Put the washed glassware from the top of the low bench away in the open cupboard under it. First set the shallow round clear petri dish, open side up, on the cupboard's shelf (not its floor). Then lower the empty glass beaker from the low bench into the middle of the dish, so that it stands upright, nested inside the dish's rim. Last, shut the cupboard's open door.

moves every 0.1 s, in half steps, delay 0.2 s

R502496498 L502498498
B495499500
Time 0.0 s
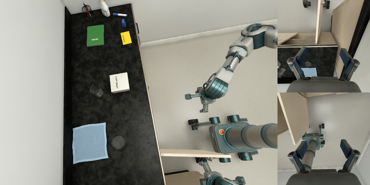C571 R567700302500600501491499600096e619644363 L556685214500600500509500400096e627659186

L502496498 B484498499
B469496499
B456494499
B447493498
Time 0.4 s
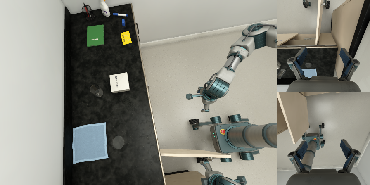C571 R571701303501600501491499600096e622644363 L559686215500600500509500400096e630659187

B444493498
B447493498
B455494498
B468496499
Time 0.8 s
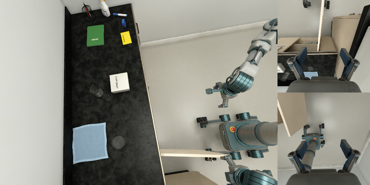C571 R596700309500600501491499600096e644644369 L584685221499600500508500400096e651659192

B483498500
B496496500
B504487500
B507474500
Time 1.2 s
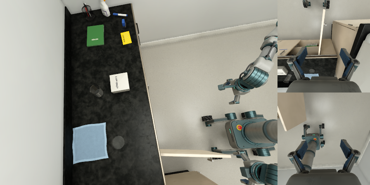C571 R607700312500600500492500600096e658644372 L595685224499600500508500400096e665659195

B508460500
B510450500
B511442501
B511439501
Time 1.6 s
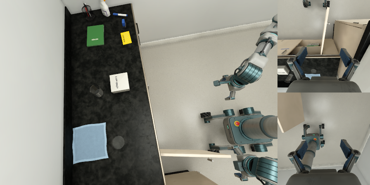C571 R602700321501600502491498600096e655644382 L590686233500600502508502400096e662659205

B511439500
B512443500
B511449500
B509457500
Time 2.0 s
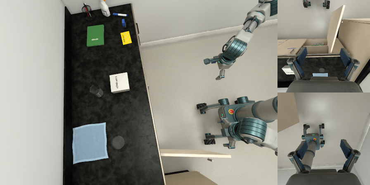C571 R595700352501600500492500600096e649643408 L583685264500600500508500400096e654659232

B507467500
B504479500
B502491500
B504493497
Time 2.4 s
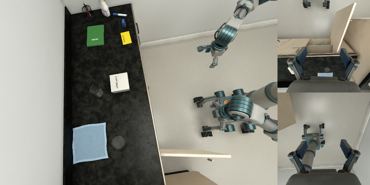C571 R590700369501600500491500600096e642644426 L578685281500600500508500400096e649659249

B510486490
B516474483
B522463477
B527454472
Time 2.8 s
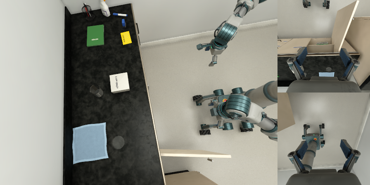C571 R588699371500600502493498600096e640644430 L575685283499600501506501400096e646659254

B531448468
B533446466
B534447465
B533450466
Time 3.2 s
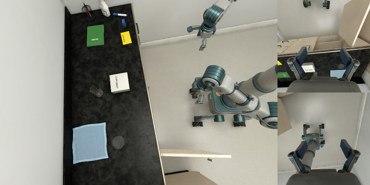C571 R579700403501600501502499600096e638643455 L557685317500600501497501400096e627659279

B530454468
B526459471
B522466476
B517474483
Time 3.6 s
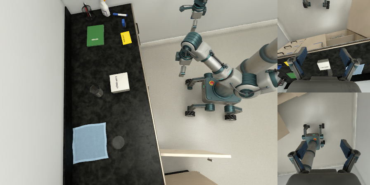C571 R572701437501600500512500599096e636644481 L542685353500600500487500401096e608659307

B510484490
hold
hold
hold
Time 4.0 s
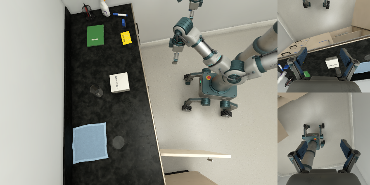C571 R570701452501600500517500599096e635644495 L536685370500600500483500402096e598659322

hold
hold
hold
hold
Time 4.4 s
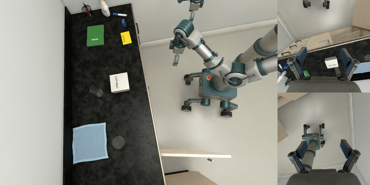C571 R570700449501600501517499599096e635644495 L537685367500600501483501401096e598659322

hold
hold
hold
hold
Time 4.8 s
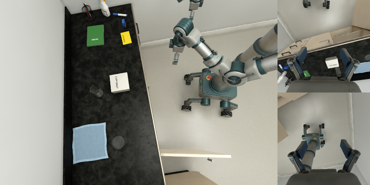C571 R571700451501600500517500599096e636644496 L537685369500600500483500401096e598659324

L498496498500504500500
L492496503500512502500
L487494508501522506500
L480492513499532508500e475478493
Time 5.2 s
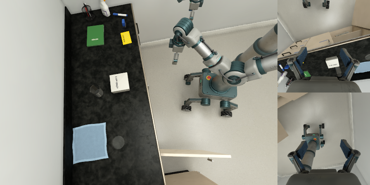C571 R570700451501600500517499599096e636644496 L536685369500600500480500402096e598659323

L472490516497542508500e466470491
L466490517495550511500e462464489
L462490515495558511500e460458487
L455488508491564511500e457452484
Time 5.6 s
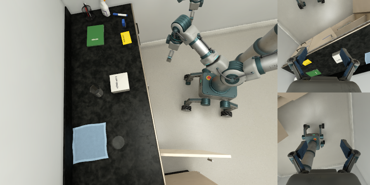C571 R570700451501600500517499599096e636644496 L531684372494600499455496411096e593655322

L448490501489568512500e455446482
L442490490488570512500e455440478
L434488477484572512500e456432476
L428486462481574511500e458428474
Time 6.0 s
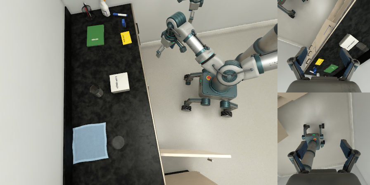C571 R570700451501600500517499599096e636644496 L520683374485599497419485443096e584645319

L419480443479572511500e462424471
L413474423475568511500e466420470
L408464404473564512500e471416468
L405452386471560512500e477416465
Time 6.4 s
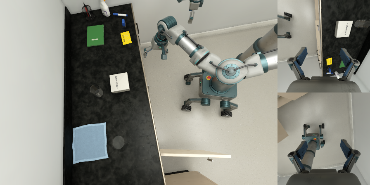C571 R570700451501600500517499599096e636644496 L503680365474596492404473496096e575629312

L403436370472556514500e481416464
L405424356470550514500e489418465
L412410345468546515500e497422464
L421400339466540517500e499430466
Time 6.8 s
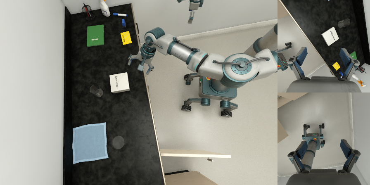C571 R570700451501600500517499599096e636644496 L482670339460591486415470544096e570611304

L431390338466534517500e506432469
Re495500497 L443382338466530517500e508436471
L456380345466526517500e511442474
L470384355466522517500e513454474
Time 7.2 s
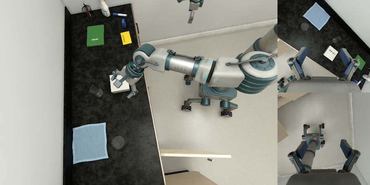C571 R570700450501600500517499599096e636644496 L464648304445581477435476572096e571594295

L482390367468518515500e513462478
L492398382471514512500e510468484
R502498502 L498410401475510511500e509472489
L503426421479506509500e507484493
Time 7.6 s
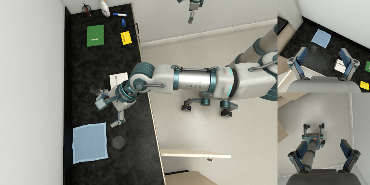C571 R570700450501600501517499599096e636644496 L458624273433568469450489586096e574582287

L504444445483504508500e504488497
L507464465489502506500
L506478485494502503500
L506490497
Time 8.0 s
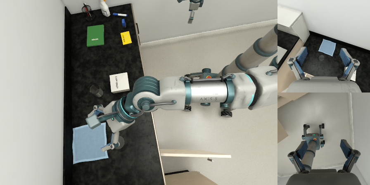C571 R570700450501600501517499599096e636644496 L457610256427558464454499589096e577577283

hold
hold
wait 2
L507498505
R502502502 L507502505
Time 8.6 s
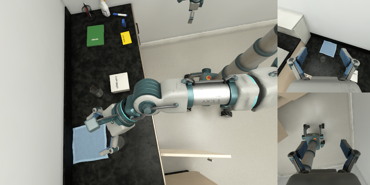C571 R570700450501600501517499599096e636644496 L457609255427558463455500589096e578576282

R502510502e497518494 L506508503e495526505
R502518502e499530494 L506514501e494540503
R504524499e499534494 L506522501e495546505
R502526500e497536494 L506524503e495546505
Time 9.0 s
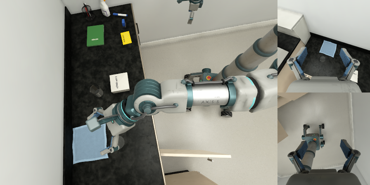C571 R570702451501600501517499599096e636645496 L457611255427558463455500589096e578578282

R502534502e497542494 L506534503e495552505
R502540502e499546494 L506538501e495554507
R502546502e499548492 L506544503e495556507
R502548502e499550492 L506546503e495558505
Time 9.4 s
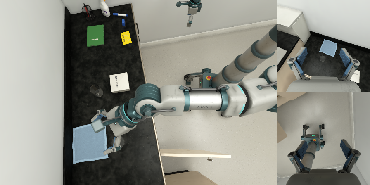C571 R570709450501600501517499599096e637653495 L457619255427558463455500589096e578587281

R502544502e499548494 L506542503e493556507
R504542501e497546496 L506540503e493554509
R504542501e497548496 L506540503e493554509
R502544502e497550494 L505542503e493556507
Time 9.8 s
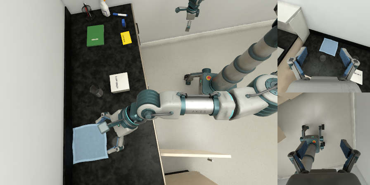C571 R570720450501600501517499599096e637664494 L457629255427558463455500589096e578599280

R502542502e497548494 L505540503e493554507
R502540502e497546494 L506540501e493550507
R502538502e495544497 L506536501e493548507
R502540500e495544497 L506538503e493550507
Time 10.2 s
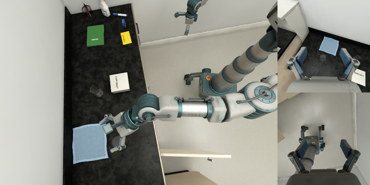C571 R571730450501600501517499599096e638674494 L457639255427558463455500589096e578610279

R502538502e495544497 L505538503e493550507
R502540502e497546496 L505540503e493550507
R502538502e495546497 L505536503e493548507
R502540502e495546497 L505538503e493550507
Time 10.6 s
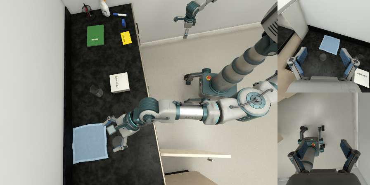C571 R571739450501600501517499599096e638684494 L457649255427558463455500589096e578620279

R502540502e495546497 L504538501e493548505
R502540500e495546497 L506538501e493548505
R502542500e495546497 L506540503e492550503
R502540502e495546497 L505540503500500500500e493550505
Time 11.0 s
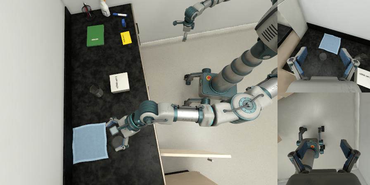C571 R571749450501600501517499599096e638694494 L457658255427558463455500589096e578630278

R504538501e495546497 L505538503e491548505
R502536502e495544497 L505534503e492546503
R502536502e494542497 L504534501e492546503
R502536500500500498500e494544497 L504534501e492546503
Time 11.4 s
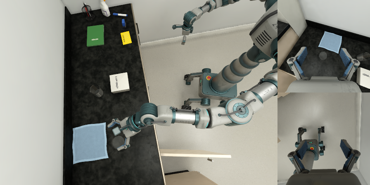C571 R571758450501600501517499599096e638704494 L457668255427558463455500589096e578641276

R502538502e494544499 L504536501498500500500e492546503
R502540502e496546499 L502538502e492548501
R502542502e498546498 L505540503e492550501
R502538500e498544498 L505536503e492546501
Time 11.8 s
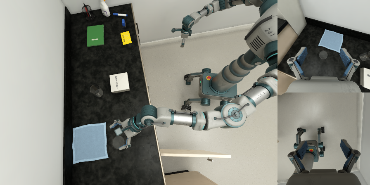C571 R571767450502600500517499599096e637713494 L457676255427558463455500589096e578650274

R502534500e496542501 L504532501e492544501
R502536502e496544501 L504532501500500500500e492546501
R502538502e496546501 L504536501e492548499
R502538502e496548499 L502536502e492548499
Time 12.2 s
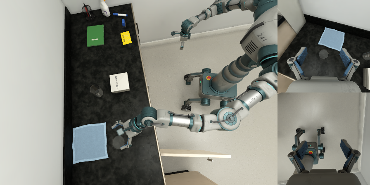C571 R571775450502600500517499599096e637723494 L457685255427558463455501589096e577660273

R502538502e496548499 L502536502e492548499
R502538500e496546499 L504536501e492550499
R502536502e496544499 L504534501e492548497
R502534502e496544501 L504534501e492546499
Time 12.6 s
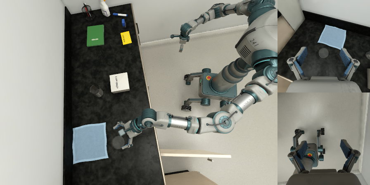C571 R571784450502600500517499599096e637733494 L457694255427558463455501589096e577670271

R502534502e494546501 L502532502e492548499
R500536500e494548499 L502532502e492552497
R500536500e494548499 L504532501e492552497
R500530500e494546501 L504526501e492548497
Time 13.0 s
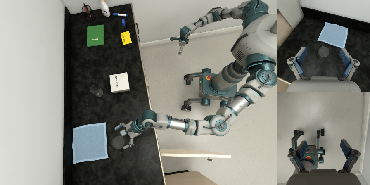C571 R571792450502600500517499599096e637743495 L457702255427558463455501589096e577681268

R500524502500500502500e494542501 L504518501e490544499
R500518502e496532499 L504512501e492536501
R500510502e495522497 L504506501500500502500e492524503
Re495512497 Le493514505
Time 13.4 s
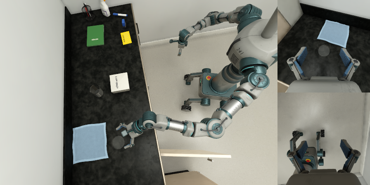C571 R571799450501600500517499599096e636752495 L458708255427558463455501589096e576691266

L504498501
hold
hold
hold
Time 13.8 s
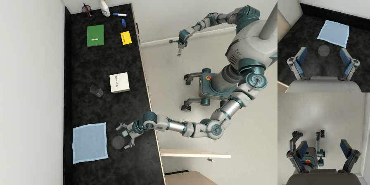C571 R570800451501600501517499599096e636755495 L458709255427558463455500589096e576694266

R502504500 L501504504
R504514499e499520492 L500516502e489528510
R506530501e501540492 L500532502e487550508
R504544501500500498500e499554492 L500548502500500498500e486562504
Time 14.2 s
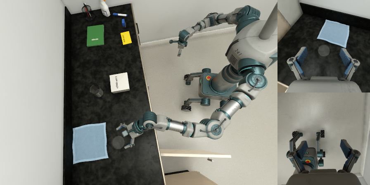C571 R570801450501600501517499599096e636755495 L458710255427557463455500589096e576695266

R502552502e497556492 L500554502e488566502
R502552500e499554494 L502552502e488564502
R504542499500500500500e497550496 L502540500500498500500e488556502
R502538502e495548497 L502536500e488552502
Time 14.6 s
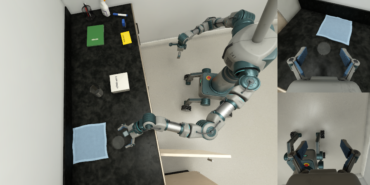C571 R571811450502600500516499599096e637765494 L457722255428559463455500589096e575707265

R502536502e496548499 L502534502498500500500e490552499
R502538500e495550497 L504536501e490554499
R502538502e495550497 L504534501500500500500e490552499
R500538502e494550497 L502536502e490552499
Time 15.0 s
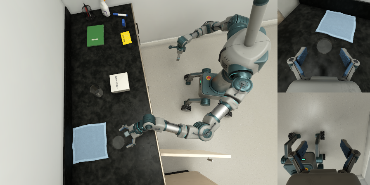C571 R572820450502600500516499599096e637776493 L457731255428558463455501589096e574719264

R500536500e494550497 L502532500e488552500
R500536500e494550497 L502532500e490554499
R498532502500500502500e494550497 L504526501500500502500e490554499
R498524502e491550495 L504516501e488552500
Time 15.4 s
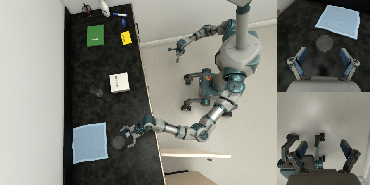C571 R572829450502600500516499599096e637787493 L457740255428559463455501589096e573730262

R496510501500500502500e491538495 L504502501500500502500e488536504
Re493516495 L504490501e493516505
R500496500500500502500
hold
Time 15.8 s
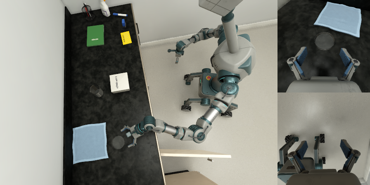C571 R570834450501600500517499599096e636797493 L457743255427558463455500589096e571740261

L500506502500500500500
hold
L496504499
R502498502 L485518494
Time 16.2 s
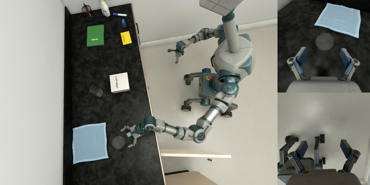C571 R570833450501600501517499599096e636797492 L458743255427558463455500589096e572740261

L470534490
L460544487498500500500
L455542484
L453534482
